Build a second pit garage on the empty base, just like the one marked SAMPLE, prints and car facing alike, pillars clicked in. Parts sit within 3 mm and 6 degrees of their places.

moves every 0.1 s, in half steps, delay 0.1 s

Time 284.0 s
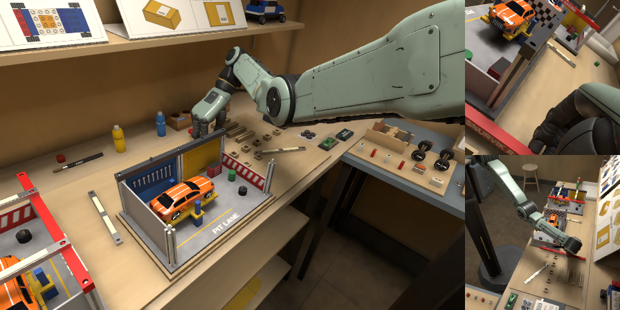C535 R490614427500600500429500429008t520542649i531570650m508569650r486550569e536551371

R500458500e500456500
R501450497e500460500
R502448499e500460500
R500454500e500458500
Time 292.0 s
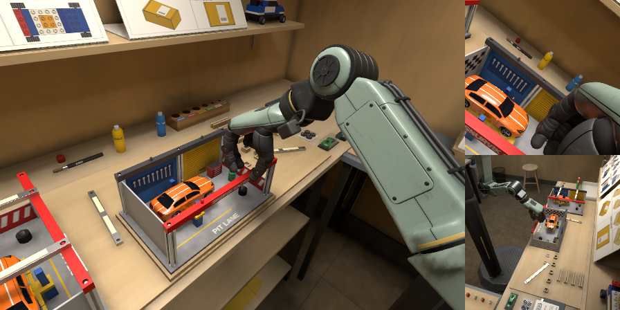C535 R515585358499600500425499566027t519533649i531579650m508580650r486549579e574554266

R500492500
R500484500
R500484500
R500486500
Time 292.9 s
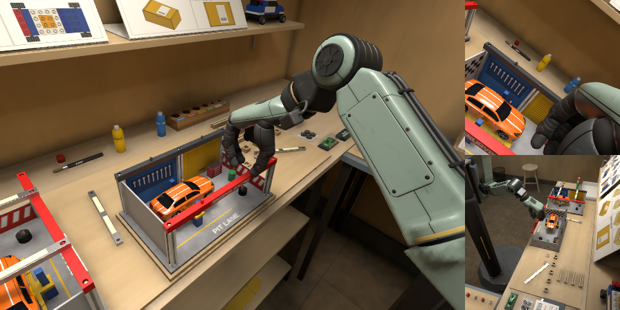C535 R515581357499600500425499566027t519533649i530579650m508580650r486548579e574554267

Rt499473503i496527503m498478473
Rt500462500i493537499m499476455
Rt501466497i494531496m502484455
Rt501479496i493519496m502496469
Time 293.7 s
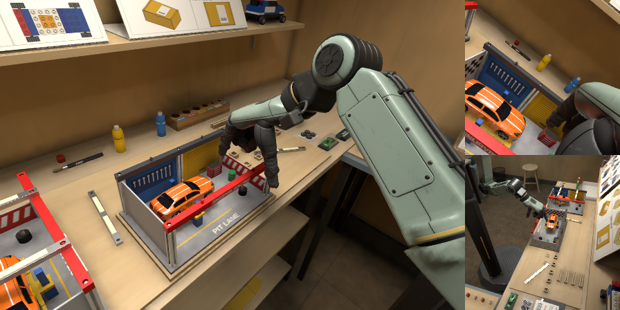C535 R515581357499600500425499566082t520487648i520624649m508553591r486548579e574554267

R502484504t500508501i500494501m500500499
R507478514500502500500t500510501i500491501
R515478531500506500500t499510500i499490500
R520488546498510501500t499510500i499490500
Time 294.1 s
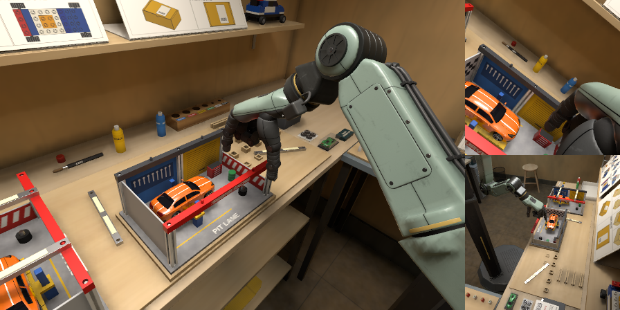C535 R516578360499600500426499567068t520496649i520615650m508553590r486548579e572555269

R525500557498512501500t500511500i500490500
R528508562498512501500t500510499i500490498
R530514563498512501500t500510494i500490492
R530518563498514501500t501511486i501490486
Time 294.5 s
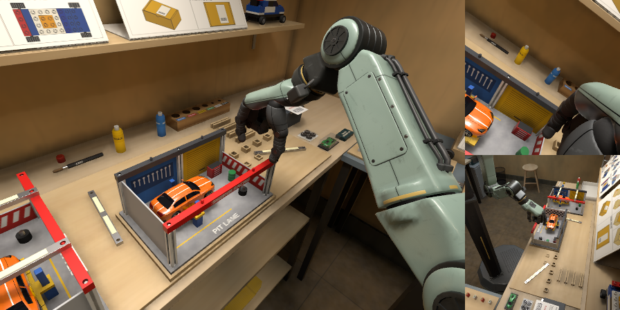C535 R522578372497600498432499573048t520510648i520602649m508553590r486548579e567556277

R530518563498514501500t502510483i502491483
R528518562500514500500i502491488
R529518564501514502500t501506492i502491494
R529518564501514502500t501508497i502490499
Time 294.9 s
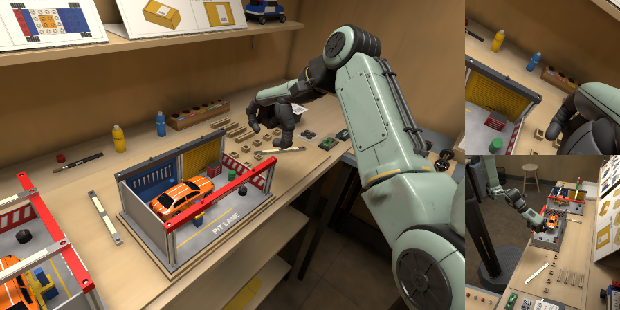C535 R528582386496600497440500580030t522521631i522589631m508553590r486548579e564557287

R530518561498512501500t501510498i501495500
R530518561498512501500t500508499i500495500
R530518563501514502500t500506500i500497500
R528518562501514502500t500501500i500497500
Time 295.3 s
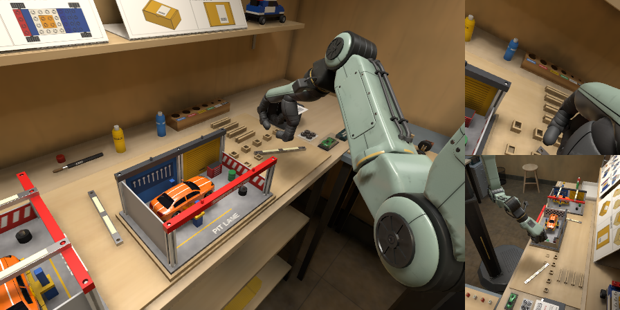C535 R535587400494600496448500585016t522532628i523580630m508553590r486548579e563557297

R528516562501514502500
R530518561501512502500t500501500
R530520561501512502500t500501499i500496499m500500499
R527524560501514502500t500500501i500499500m501500500
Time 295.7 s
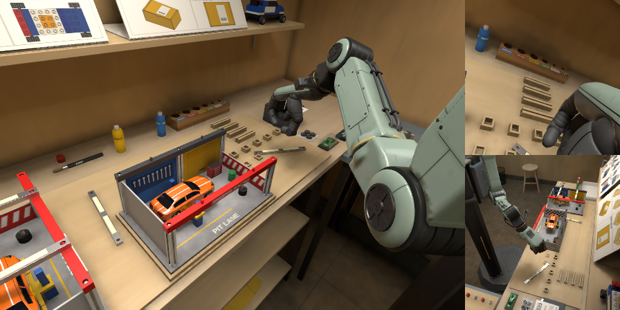C535 R541591414491600496456500590013t522533629i523579630m508553589r486548579e564556307

R528530558500514500500t500501500i500499500m500500501
R525538552500512500500i500501500m500500501
R521546548501510502500i500501500
R519554540503508501500
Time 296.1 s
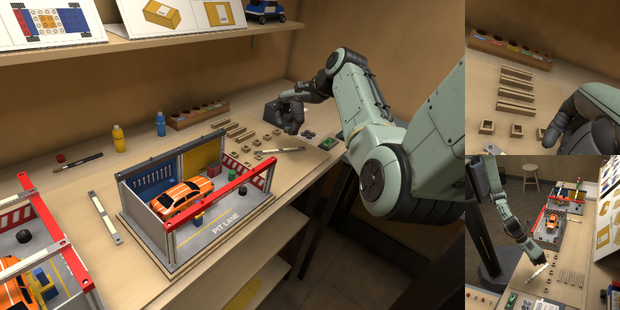C535 R547598427489599495465501594011t522534629i523577630m508552590r486548579e565554317

R514558529502506499500
R509556518502504499500
R504548509
R501540502503502501500
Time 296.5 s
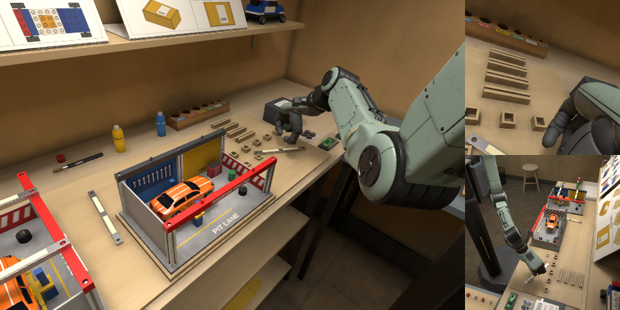C535 R550610433489599496469500595011t522535629i523578630m508552590r486548579e566552322

R500530500
R500518500
hold
hold
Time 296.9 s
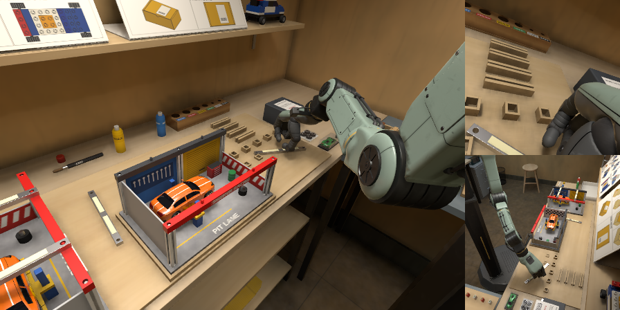C535 R550616433488599497469500595011t522535629i523578630m508552590r486548579e566552322

R499502498
hold
R499506498
R499518498497500499500
R499528498t500503500i500497500
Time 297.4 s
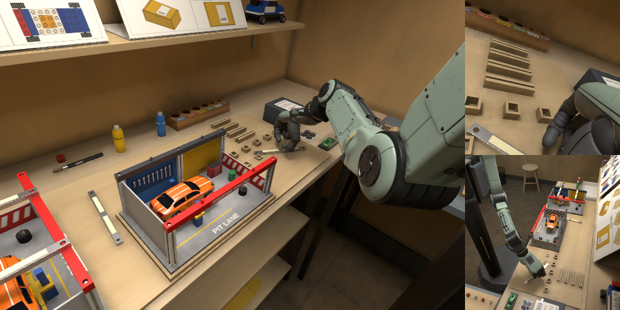C535 R550617433488599497469499595011t522535629i523578630m508552590r486548579e566552322

R500528500t500505500i500495500
R500520500
Ri501495500
R500500500i501495500
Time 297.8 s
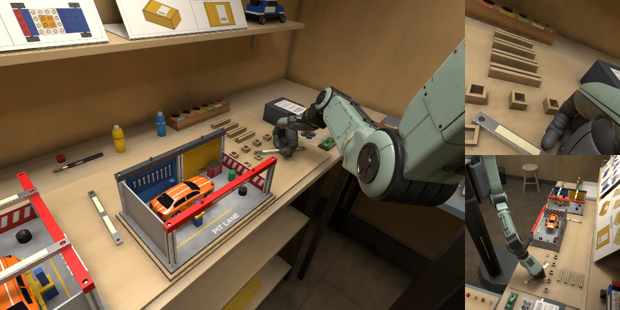C535 R550622433489599496469501595005t522539629i524574630m508552590r486548579e566552323

Rt500501500i501495500
Rt500502500i500495500
Rt500500499i500499499
Rt500502498i500497498m500500497r500500498
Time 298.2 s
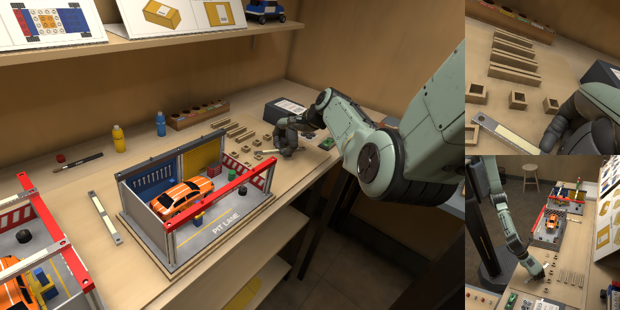C535 R550622433489599496469500595002t522540629i525569631m508552590r486548579e566552323

Rt500505497i501495496m500499496r500500496
R500496500t501506497i501494497
R500486500t501507497i501493497m500500496r500500496
R500484500t501507498m500500496r500500497
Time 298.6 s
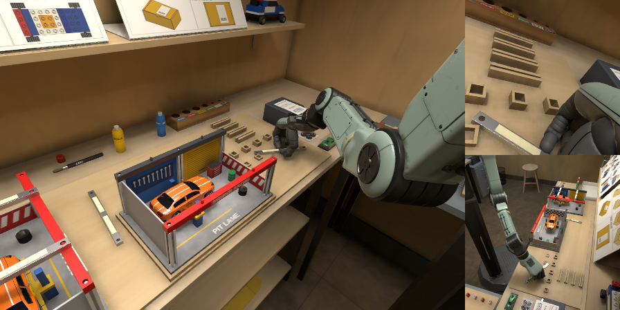C535 R549622433489599496469501595001t522540628i524569630m508552586r486548576e566552323

Rm500500496r500501497
Rm500500496r500501497
Rm500500496r500501497
hold
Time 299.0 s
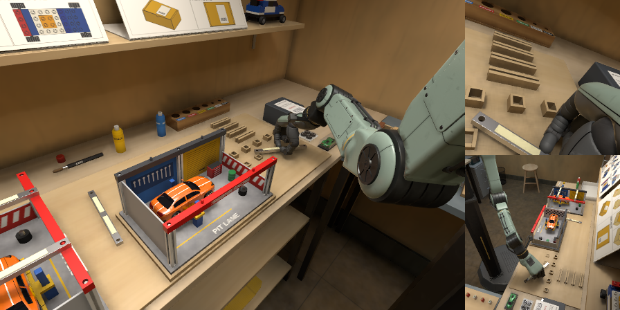C535 R549620433489599496469501595001t522540628i524569630m508552581r486549572e566552323

R500494500m500500497r500501497
R500482500e500484500
R500468500m500501498r500501498e500466500
R500454500e500458500
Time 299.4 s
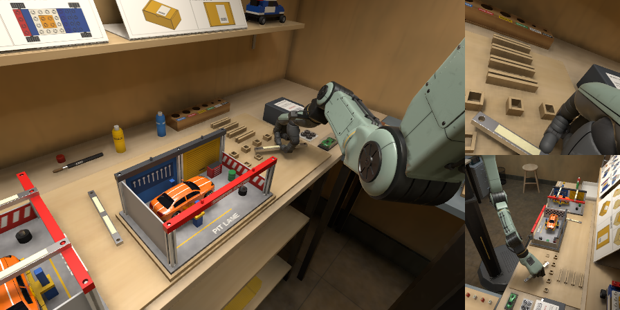C535 R549617433489599496469501595001t523540628i524569630m508552577r486550568e566551323

R499450498e499460498
R500454500m500501499r500501499e499460498
R500462500e500460500
R500460500e500460500
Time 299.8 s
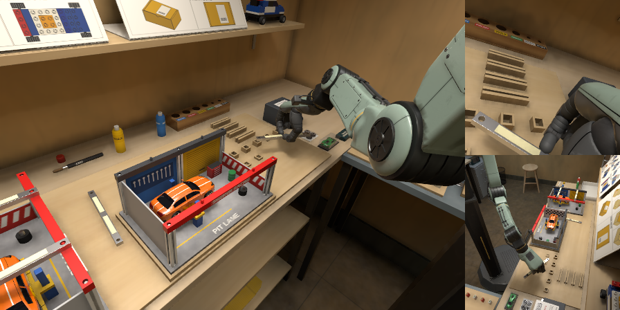C535 R549607433489599496469500595001t523540628i524569630m508553576r486551567e565542322

R500462500e500460500
R500472500e501460502
R500488500e501474502
hold
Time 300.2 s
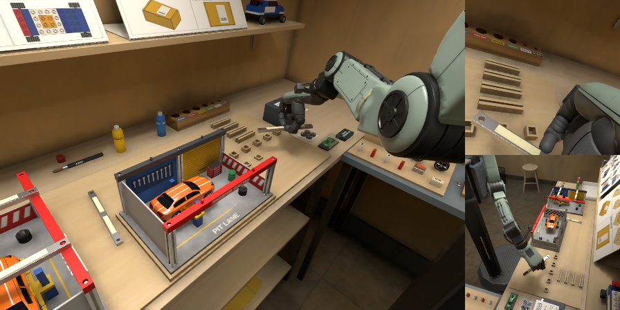C535 R549600433489599496469501595002t523540628i524569630m508554576r486552567e565533323

hold
hold
hold
R497480493500504500500
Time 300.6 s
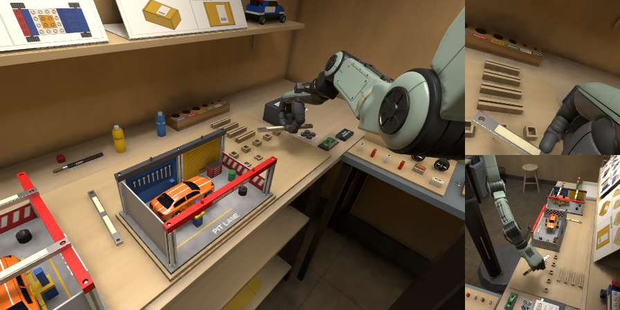C535 R549600433489599496469501595002t523540628i524569630m508554576r486552567e566532323

R490464483500508500500
R473460467500516500500
R458462449500526500500
R451468439500532500500
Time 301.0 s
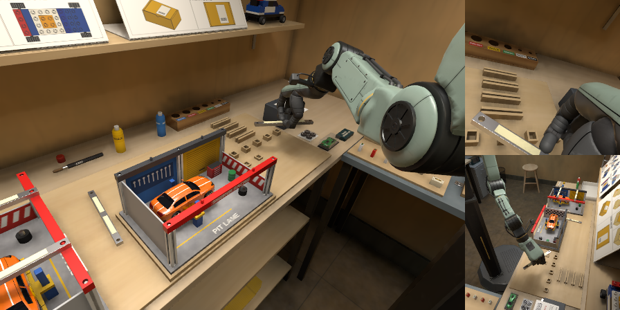C535 R547594429489599497476500597002t523540628i524569630m508554576r486552567e564534317

R449478436498534501500
R446484435498534501500
R446486435498534501500
R446486435498534501500
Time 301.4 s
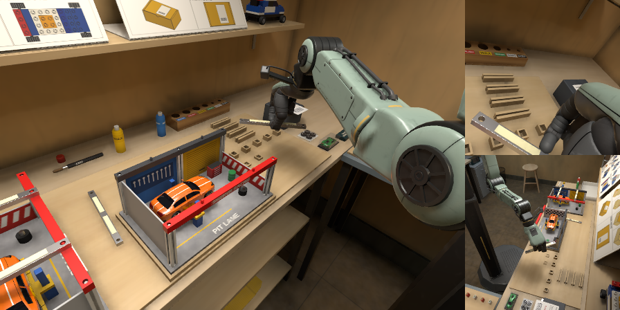C535 R534588414488599500505500600002t523540628i524569630m508554576r486552567e562537301

R445486436498534501500
R445486436498534501500
R446486435498534501500
R446488435498534501500
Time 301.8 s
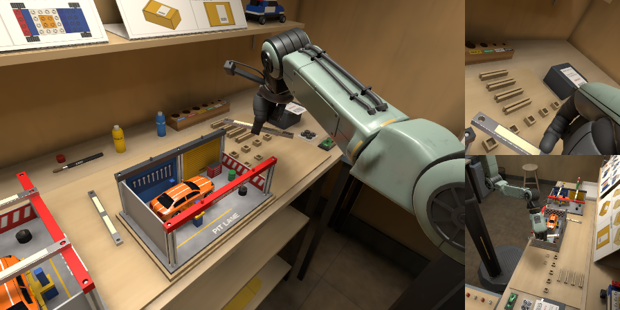C535 R524585401488599503528500596002t523540628i524569630m508554576r486552567e563537291

R447488437498534501500
R447488437498534501500
R445492438496534502500
R452502446496528502500
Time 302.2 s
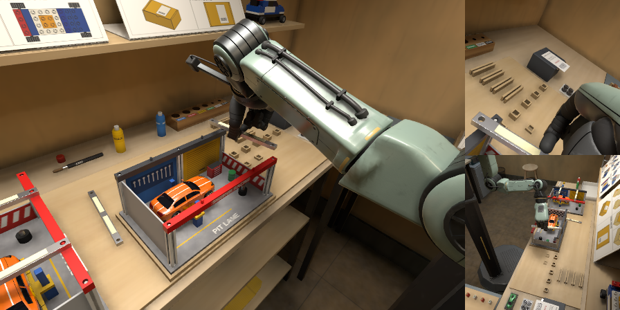C535 R511582385489599508555500583001t523540628i524569630m508554576r486552567e563537291

R462512458496522500500
R480522476496512500500
R494526492
R499518498
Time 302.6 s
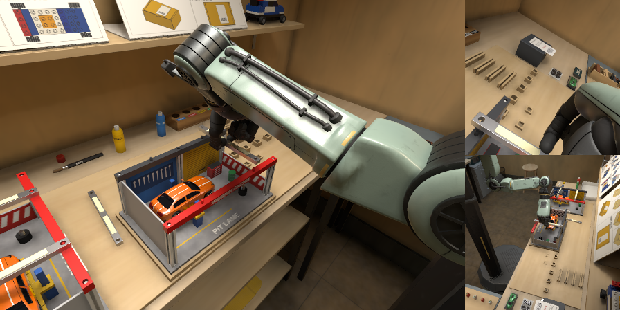C535 R504585378489599509567500575002t523540628i524569630m508554576r486552567e560537293

R500506500498500501500
hold
hold
R498502501
R499506498
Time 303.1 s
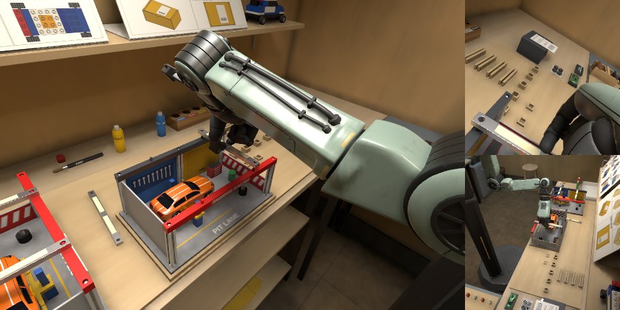C535 R504586378489599508567501575002t523540628i524569630m508554576r486552567e560537293

R499508498502500499500
R500510500
R500508500
R500508500
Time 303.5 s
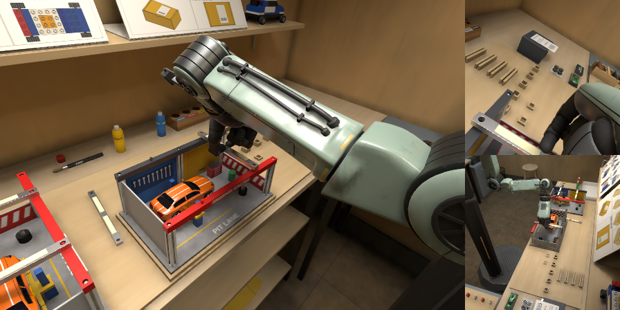C535 R504588377490599509567501575002t523540628i524569630m508554576r486552567e560537293

R500508500
R500510500
hold
hold
